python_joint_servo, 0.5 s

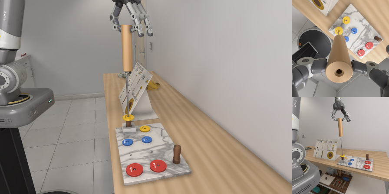R joints -14 10 -5 74 -38 117 6, 551 81 493, 1 0 -100, 81 -59 1, 38, tips 0 -34 158, 30 95 176, 0 27 160, -30 96 176. Torso joints 795. Camera 649 -740 516, -2 93 -35, 100 2 0
arm.servo_j([-0.242, 0.182, -0.093, 1.297, -0.669, 2.037, 0.096])
arm.gripper.move(0.038)
arm.move_thumb(0.000, -0.034, 0.158)
arm.move_index(0.030, 0.095, 0.176)
arm.move_middle(0.000, 0.027, 0.160)
arm.move_ring(-0.030, 0.096, 0.176)
torso.move(0.795)

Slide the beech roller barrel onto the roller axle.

arm.servo_j([-0.246, 0.163, -0.090, 1.333, -0.662, 2.022, 0.110])
arm.gripper.move(0.023)
arm.move_thumb(0.000, -0.025, 0.154)
arm.move_index(0.030, 0.096, 0.176)
arm.move_middle(0.000, 0.012, 0.154)
